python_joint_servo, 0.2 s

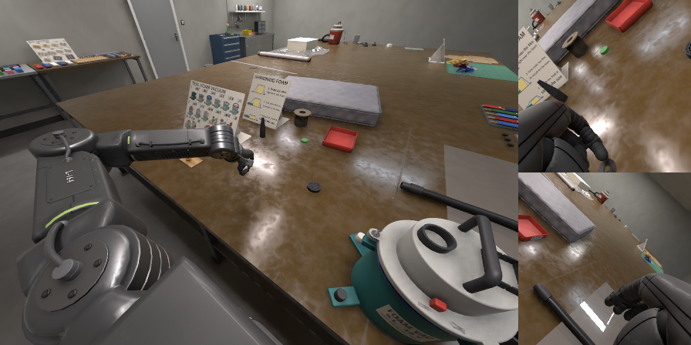R joints 139 74 -120 105 90 -54 21, 546 -345 353, 25 5 -97, 95 20 26, 81, tips 13 -10 103, 18 89 104, 3 90 105, -11 90 102, -24 88 86. L joints 99 86 -104 127 55 -64 60, 459 354 150, 0 1 -100, -98 -19 -1, 6, tips 15 -26 91, 15 -50 92, 5 -38 54, -8 -35 48, -18 -35 44. Torso joints 752. Base. Head 36 43. Camera 119 49 568, 59 43 -68, 59 -81 0
right.servo_j([2.422, 1.298, -2.095, 1.831, 1.563, -0.942, 0.363])
right.gripper.move(0.081)
right.move_thumb(0.013, -0.010, 0.103)
right.move_index(0.018, 0.089, 0.104)
right.move_middle(0.003, 0.090, 0.105)
right.move_ring(-0.011, 0.090, 0.102)
right.move_little(-0.024, 0.088, 0.086)
left.servo_j([1.724, 1.499, -1.821, 2.211, 0.958, -1.117, 1.053])
left.gripper.move(0.006)
left.move_thumb(0.015, -0.026, 0.091)
left.move_index(0.015, -0.050, 0.092)
left.move_middle(0.005, -0.038, 0.054)
left.move_ring(-0.008, -0.035, 0.048)
left.move_little(-0.018, -0.035, 0.044)
torso.move(0.752)
base.move(0.000, 0.000, 0.000)
head.move(0.634, 0.750)

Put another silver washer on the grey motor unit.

right.servo_j([2.420, 1.299, -2.091, 1.831, 1.563, -0.943, 0.363])
right.move_middle(0.003, 0.089, 0.105)
left.servo_j([1.890, 1.418, -1.900, 2.333, 1.054, -1.143, 1.010])
left.gripper.move(0.000)
left.move_thumb(0.015, -0.030, 0.089)
left.move_index(0.016, -0.047, 0.090)
left.move_ring(-0.008, -0.035, 0.049)
